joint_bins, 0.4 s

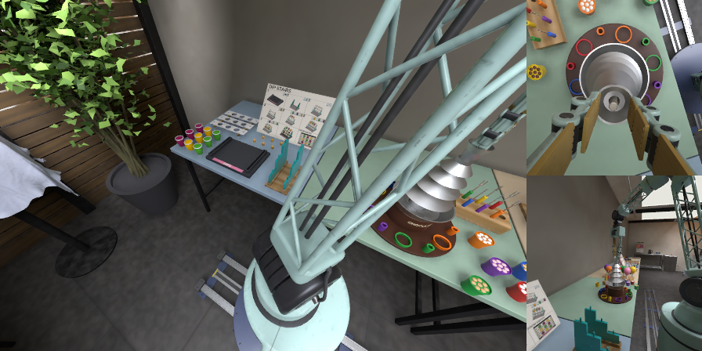R joints 122 11 105 0 64 -93, -295 -516 1165, 0 0 -100, 48 88 0, 40. Torso joints 14. Base. Camera 21 141 1443, 35 -59 -73, -86 -51 0

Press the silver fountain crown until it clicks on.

128 130 132 128 122 128 57 128 128 128 128
